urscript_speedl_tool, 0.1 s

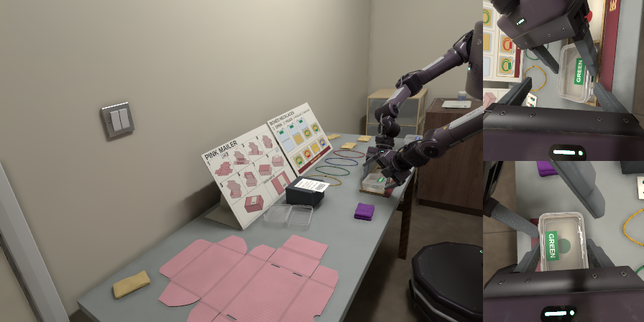R 488 563 1105, -36 85 -39, -79 -6 61, 78. L 474 533 1068, -27 65 71, 56 71 -43, 110. Base. Camera 605, -4 36 93, 99 11 0

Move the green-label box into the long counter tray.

speedl(in_tool([0.000, 0.000, 0.000, 0.00, 0.00, 0.00]), a=5) # right
rq_move(89) # right
speedl(in_tool([0.000, 0.000, 0.000, 0.00, 0.00, 0.00]), a=5) # left
rq_move(0) # left
set_base([0.000, 0.000, 0.00])
